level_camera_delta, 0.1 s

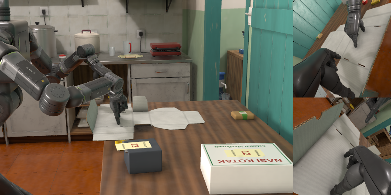R -139 529 1754, 15 99 2, -5 -1 100, 68, tips 12 -11 123, 12 102 124, 6 44 73, -10 41 65, -21 39 59. L -223 433 1942, 6 100 -3, -83 7 55, 71, tips 14 12 123, 16 -104 124, 6 -44 74, -10 -41 66, -21 -39 60. Base. Camera 543, 0 24 97, 100 1 0

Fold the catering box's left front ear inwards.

R498517496499500502496t502503501i502499501m500500500r500500500l500500500 L481505541504516506499t501500500i500500500m500500500r500500500l500500500 B500500500
